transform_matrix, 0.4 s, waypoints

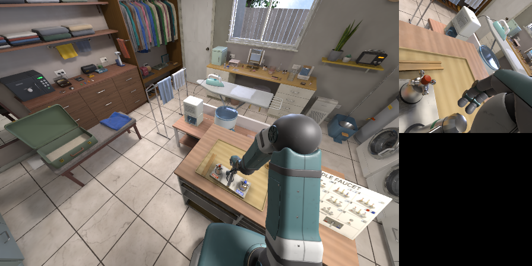R 502 131 172, 3 -8 -100, 93 37 0, 44, tips 14 17 125, 24 76 125, 7 76 125. Base. Camera 16 199 941, 66 22 -71, 32 -95 0
matrix: -0.369 0.929 0.027 0.502 0.926 0.370 -0.080 0.131 -0.085 -0.004 -0.996 0.172; gripper: 0.044; thumb: 0.014 0.017 0.125; index: 0.024 0.076 0.125; middle: 0.007 0.076 0.125
base: 0.000 0.000 0.000

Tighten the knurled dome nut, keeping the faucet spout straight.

matrix: -0.405 0.914 0.031 0.490 0.910 0.406 -0.081 0.145 -0.087 -0.004 -0.996 0.172; gripper: 0.043; thumb: 0.015 0.018 0.125
